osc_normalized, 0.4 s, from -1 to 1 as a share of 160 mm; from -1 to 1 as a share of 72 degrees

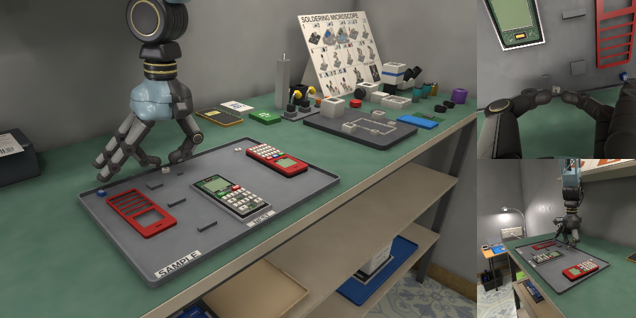R 595 -387 24, 3 5 -100, 56 83 5, 15, tips 0 -20 158, 30 122 159, 0 18 160, -30 122 159. Camera 170 102 345, 41 -80 -44, -89 -46 0

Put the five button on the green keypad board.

[0.002, -0.001, -0.005, 0.000, 0.000, 0.000, 0.80, 0.000, 0.000, 0.000, 0.000, 0.000, 0.000, 0.000, 0.000, 0.000, 0.000, 0.000, 0.000]
